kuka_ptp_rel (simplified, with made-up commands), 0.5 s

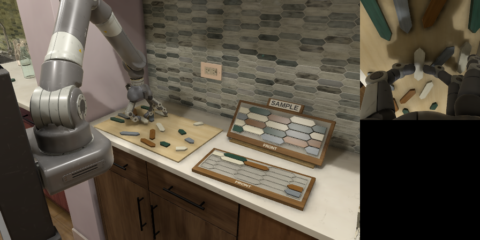R joints -51 41 -16 102 4 42 16, 510 337 29, 5 0 -100, 100 -2 5, 16, tips 0 -23 158, 30 117 164, 0 17 160, -30 111 167. Torso joints 848. Base. Camera -142 -779 620, 56 71 -43, 78 -63 -3

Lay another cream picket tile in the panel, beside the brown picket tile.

PTP_REL {A1 3.12, A2 -4.70, A3 -7.69, A4 7.35, A5 4.54, A6 -0.71, A7 11.62}
GRIP(1.1)
SET_index({index_x 0.0, index_y -4.7, index_z 2.6})
